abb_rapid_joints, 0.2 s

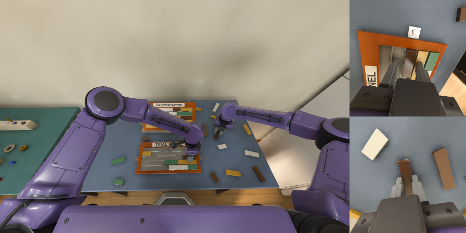R joints 99 50 55 95 -67 -72 -94, 512 -277 19, 0 0 -100, 40 91 0, 22. L joints 104 -5 55 93 -48 -64 12, 353 -80 29, -15 0 -99, -99 -2 15, 40. Torso joints 817. Base. Head 0 52. Camera 126 0 667, 62 0 -78, 0 -100 0
T_ROB_R: MoveAbsJ [98.6,50.4,55.1,95.3,-66.6,-72.2,-93.8], vmax, fine, tool0;
T_ROB_R: g_MoveTo 22.2;
T_ROB_L: MoveAbsJ [103.7,-4.9,55.3,93.3,-47.7,-64.0,11.5], vmax, fine, tool0;
T_ROB_L: g_MoveTo 39.9;
Set_torso [817.2];
Set_base [0.0,0.0,0.0];
Set_head [0.0,51.7];

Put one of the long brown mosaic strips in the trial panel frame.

T_ROB_R: MoveAbsJ [98.6,50.3,55.1,95.2,-66.6,-72.2,-93.8], vmax, fine, tool0;
T_ROB_R: g_MoveTo 14.0;
T_ROB_L: MoveAbsJ [103.6,-5.0,55.3,93.2,-47.7,-64.1,11.5], vmax, fine, tool0;
